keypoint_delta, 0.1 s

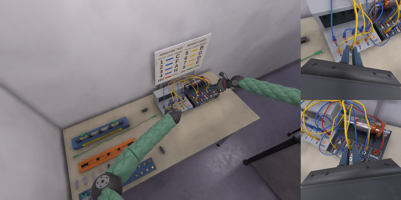R 426 914 738, -61 71 35, 50 1 87, 10. L 129 940 562, 12 71 69, 99 0 -17, 10. Base. Camera 1867, -3 82 57, 100 4 0

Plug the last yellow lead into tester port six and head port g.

R503540491505500508495500490 L501525512490500502511500498 B500500500
